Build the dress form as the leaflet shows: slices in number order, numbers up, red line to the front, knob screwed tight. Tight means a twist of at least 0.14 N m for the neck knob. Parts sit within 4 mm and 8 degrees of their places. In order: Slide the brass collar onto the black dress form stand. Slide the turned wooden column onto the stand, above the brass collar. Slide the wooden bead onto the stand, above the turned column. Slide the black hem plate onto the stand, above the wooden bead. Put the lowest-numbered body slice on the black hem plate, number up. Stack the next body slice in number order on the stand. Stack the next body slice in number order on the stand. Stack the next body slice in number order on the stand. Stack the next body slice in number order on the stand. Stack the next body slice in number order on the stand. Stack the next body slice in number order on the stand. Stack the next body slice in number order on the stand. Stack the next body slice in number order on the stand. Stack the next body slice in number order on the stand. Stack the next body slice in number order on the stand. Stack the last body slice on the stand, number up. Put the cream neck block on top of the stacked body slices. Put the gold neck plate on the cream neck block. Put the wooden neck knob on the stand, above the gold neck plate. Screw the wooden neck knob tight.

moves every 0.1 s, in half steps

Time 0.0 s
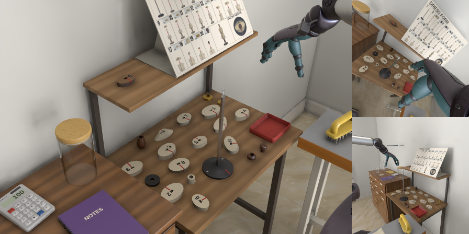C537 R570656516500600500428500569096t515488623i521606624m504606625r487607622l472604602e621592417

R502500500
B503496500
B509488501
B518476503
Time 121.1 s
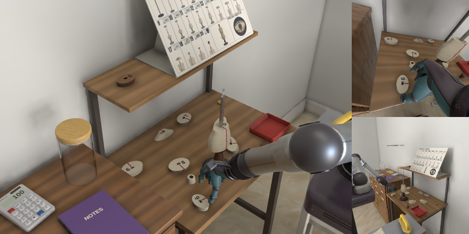C537 R519753491470595490467500595051t515502625i515591625m506544574r490540566l479539559e563642413

R495514483500472498500
R498510487500480500500
R499506494500488500500
R500502498
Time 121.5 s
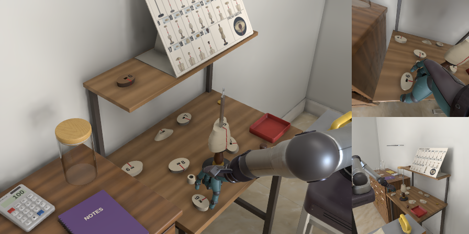C537 R518756488472595486454500589051t515502625i515591625m506544574r490540566l479539559e562646411

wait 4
R500498500
hold
hold
hold
R496508509
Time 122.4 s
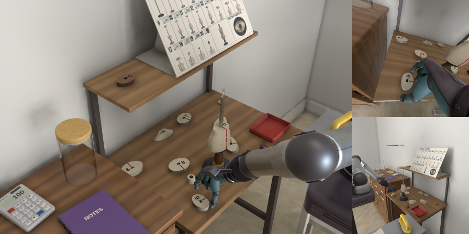C537 R518755488473595486454500589051t515502625i515591625m506544574r490540566l479539559e562646412

R492518519
R492528521
R493532517
R496534509e485546493
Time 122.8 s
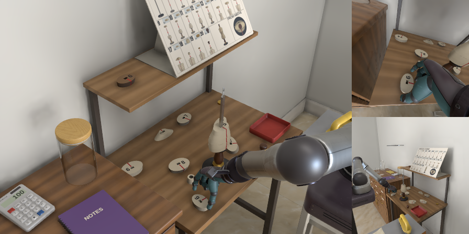C537 R516760491473595486454500589051t515502625i515591625m506544574r490540566l479539559e558651413

R499532506e490548490
R502526502e494538491
R502520500e495524495
hold
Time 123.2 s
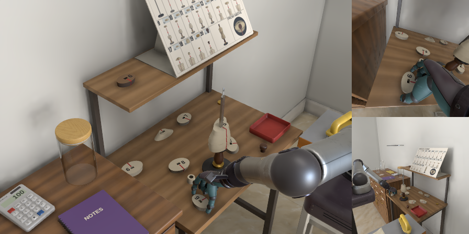C537 R516765492473595486454500589051t515502625i515591625m506544574r490540566l479539559e556658412

R502504500
hold
hold
Rt500504500i500494500
hold
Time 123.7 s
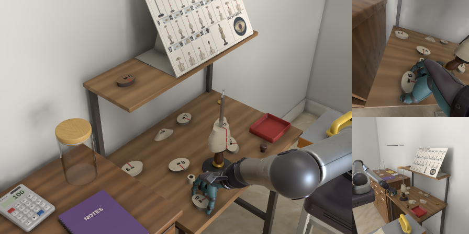C537 R516766492473595486454500589051t515502625i515591625m506544574r490540566l479539559e556658412

Ri500495500
Rt500503500i500495500
Rt500503500i500495500
Rt500503500i500495500
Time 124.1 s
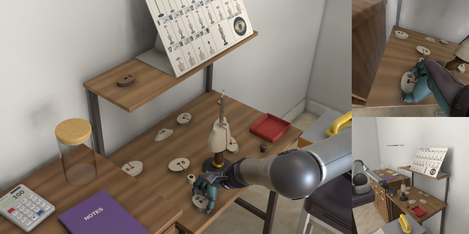C537 R516766492473595486454500589042t515506625i515583625m506544574r490540566l479539559e556658412

Rt500499500i500499500
Rt500504500i500495500r500500499
Rt501509500i501491500m500500497r500500497l500500498
Rt501512499i501489499l501500497
R502490500t501512500m500500497r500500497
R502472500t501513500i501488499m500500497r500500497l501501498
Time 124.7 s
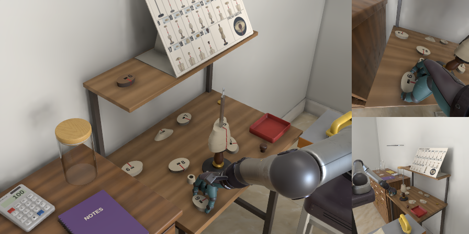C537 R516766492473595486454500589040t515508624i515581625m506544571r490540563l479540557e556658412

R504450503500506500500m500500497r500500497l500500498
R505428507500512500500t500512499m500500497r500500497l500500498
R506408511500520500500m500500497r500500497l500500498
R507392516500528500500
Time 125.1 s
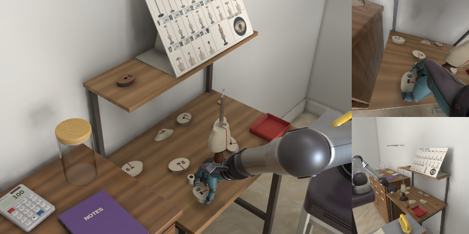C537 R516754493472595487459500591040t515508624i515581625m506544567r490540559l479540554e560643416

R511386520500536500500m500500497r500501498l500501498
R512386523500540500500
R512390525500542500500
R512390525500544500500m500501498r500501499l500501499e581400555
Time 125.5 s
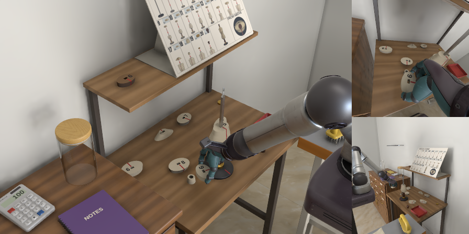C537 R518734497469595494481500598040t515508624i515581625m506544564r490541558l478541552e573620425

R513388527500544500500e582414553
R513384529500544500500e582426551
R515382531500542500500t501512500r499501499l500500499e577440546
R515380531500542500500e572452541
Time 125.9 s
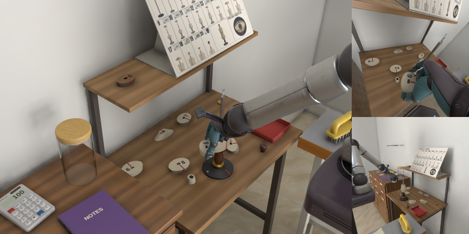C537 R520714502469595502508500600040t515508624i515581625m506545563r490542557l478542551e588606434

R518382536500542500500e560462537
R520382538500544500500
R521388542500544500500
R524394547500544500500
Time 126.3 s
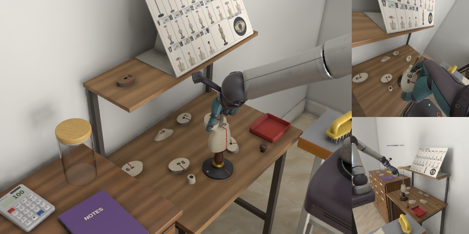C537 R524693509470595510534500594040t515508624i515581625m506545563r490542556l478542551e598599440

R525406551500542500500
R526418558500542500500
R527434562500544500500
R527452564500544498500
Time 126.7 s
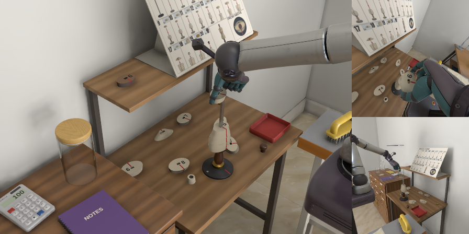C537 R528678519474595517557501582040t515508624i515581625m506545563r490542556l478542551e599598443

R525474563500542498500
R522494559502536500500
R517508550502530500500
R513516539500522500500
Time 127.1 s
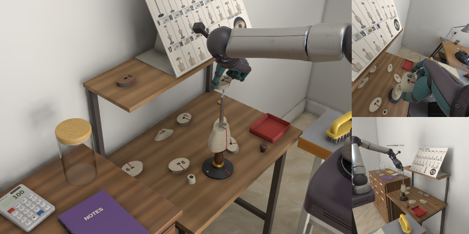C537 R532676529479595523574500567040t515508624i515581625m506545563r490542556l478542551e589602443

R509516526500516500500
R505508515
hold
hold
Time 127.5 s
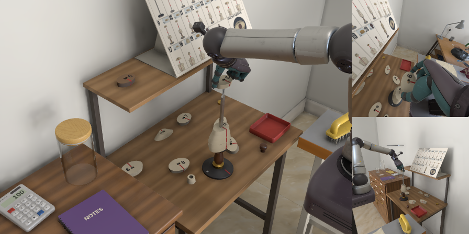C537 R533678533481595524579500561040t515508625i515581625m506545563r490542556l478542551e584604443

hold
hold
R506506501
R508512503
R506520503
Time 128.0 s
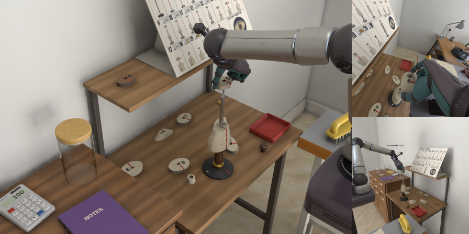C537 R533679533481595524579500561040t515508624i515581625m506545563r490542556l478542551e584604443

R504522501
R502528500
R504532501
R504538501
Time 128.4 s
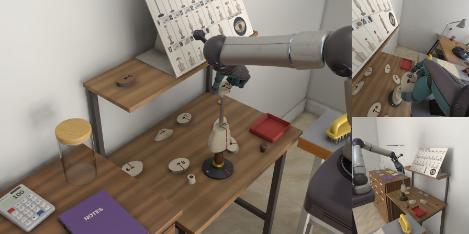C537 R534685533481595525579500561040t515508625i515581625m506545563r490542556l478542551e582605443

R504542501
R502554500
R502568498
R502586500
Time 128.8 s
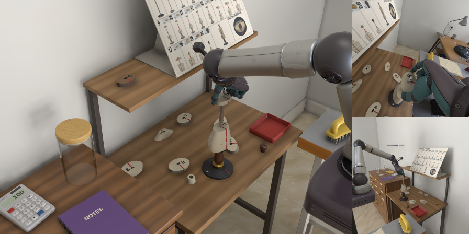C537 R533695533481595525579500561040t515508624i515581625m506545563r490542556l478542551e577608442

R504596501
R504588501
R504572501
R504562499
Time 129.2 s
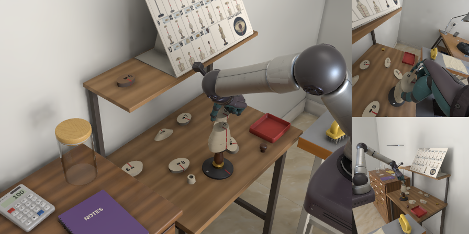C537 R534710533481595525579500561040t515508625i515581625m506545563r490542556l478542551e568615441

R504558501
R502548500
R502534500
hold
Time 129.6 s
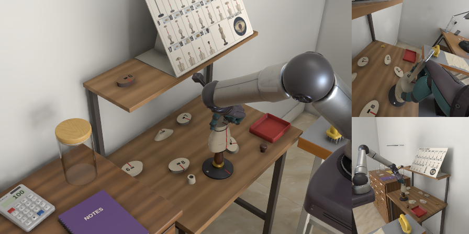C537 R534719533481595525579500561040t515508625i515581625m506545563r490542556l478542551e563619441

hold
R502500500
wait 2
R504500499t500506500i500494500
Rt500499500i500499500
R505500497t500498500i500502500
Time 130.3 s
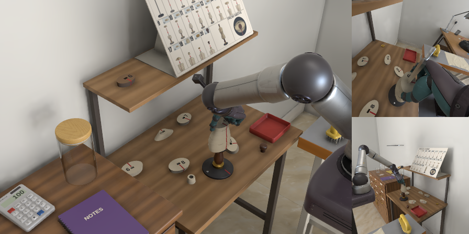C537 R534719533481595525579500561042t515506624i515582626m506545563r490542556l478542551e563620441

R507500495t500496500i500504500
R514502490500494500500t500493500i500510500m500499503r500499502l500499501
R525504484500488500500t500494500m500499506r501497503l501497503
R548508480500480500500t500498500i500505500r500499506l501498505
